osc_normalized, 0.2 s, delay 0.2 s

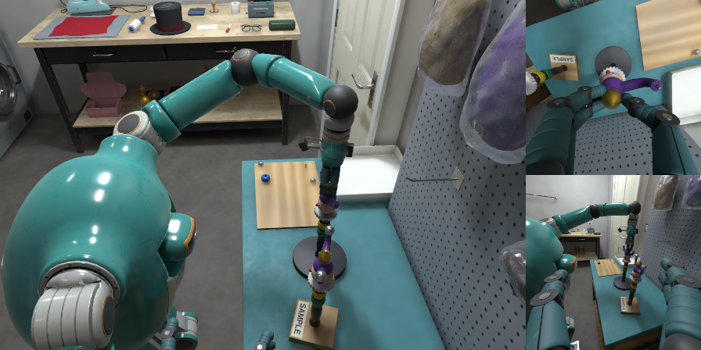R 266 -306 411, 32 95 -7, 94 -31 13, 126, tips 0 -75 146, 12 74 147, -12 74 147. L 522 115 303, 1 -1 -100, 32 95 0, 18, tips 0 18 145, 12 -18 146, -12 -18 146. Base. Camera 323 -564 934, 4 76 -65, 100 -6 -1

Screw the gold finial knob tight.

[0.000, 0.000, 0.000, 0.000, 0.000, 0.000, -1.00, 0.000, 0.000, 0.000, 0.000, 0.000, 0.000, 0.000, 0.000, 0.000, 0.002, -0.001, -0.001, 0.000, 0.000, -0.631, 0.95, 0.000, 0.000, 0.000, 0.000, 0.000, 0.000, 0.000, 0.000, 0.000, 0.000, 0.000, 0.000]
